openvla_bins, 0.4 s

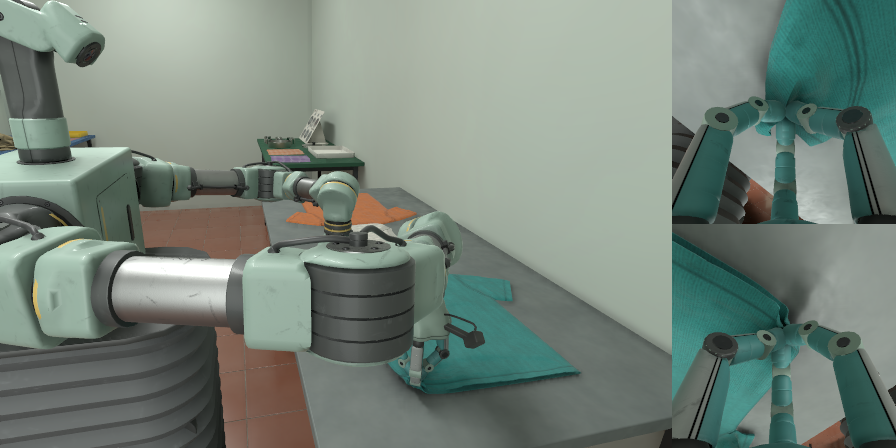R 133 250 665, -2 95 32, -97 5 -22, 0, tips 0 -5 142, 7 2 143, -8 1 143. L 0 161 916, -2 95 32, 97 -5 22, 1, tips 0 10 143, 8 -3 142, -8 -3 142. Base. Camera 473, 2 -95 -32

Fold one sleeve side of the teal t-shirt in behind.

117 124 124 128 128 128 30 128 128 128 128 128 128 128 128 128 117 122 124 128 128 128 21 128 128 128 128 128 128 128 128 128 128 128 128
